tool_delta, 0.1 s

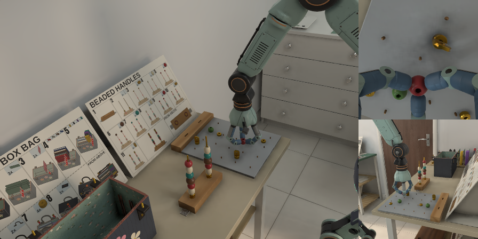R 150 766 954, 1 100 0, -84 1 55, 17, tips 0 -17 132, 15 8 132, -14 8 132. Base. Camera 1610, -6 56 83, 99 10 0

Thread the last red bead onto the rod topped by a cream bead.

R520503458500500494485t500501499i497499498m503498498 B500500500
